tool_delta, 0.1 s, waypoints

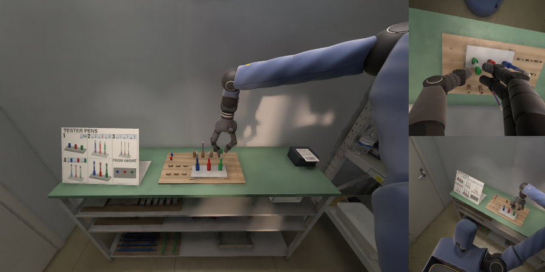R 92 474 622, -9 99 -10, -99 -9 -7, 18, tips 0 -22 176, 15 20 178, -15 17 177. Head -13 32. Camera 1500, 0 53 85, 100 0 0

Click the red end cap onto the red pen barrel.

R500500500500500501501t500499500i500500500m500504501 E503499
